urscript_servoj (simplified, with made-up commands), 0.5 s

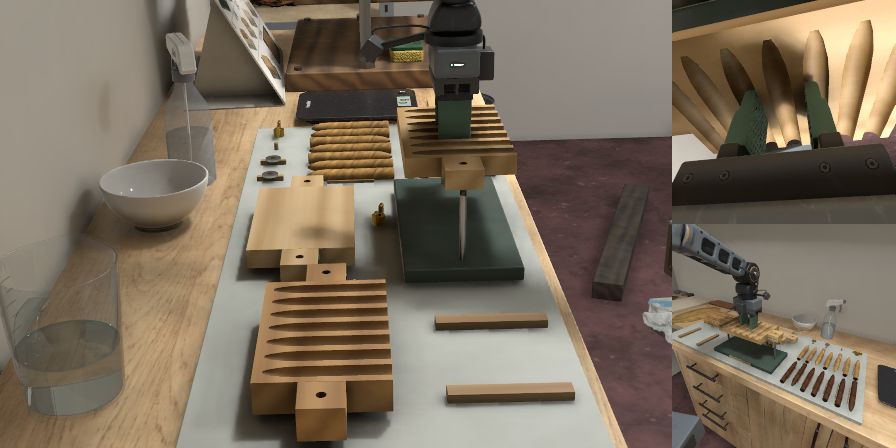R joints 20 16 98 0 66 -1, 478 -150 164, 0 1 -100, -33 -95 -1, 37. Torso joints 512. Base. Camera 987 962 557, -28 -88 -40, -95 32 -3
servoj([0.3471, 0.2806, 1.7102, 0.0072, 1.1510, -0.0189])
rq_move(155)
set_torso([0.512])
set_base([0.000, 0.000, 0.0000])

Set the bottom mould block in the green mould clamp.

servoj([0.3475, 0.3138, 1.7549, 0.0069, 1.0723, -0.0201])
rq_move(251)
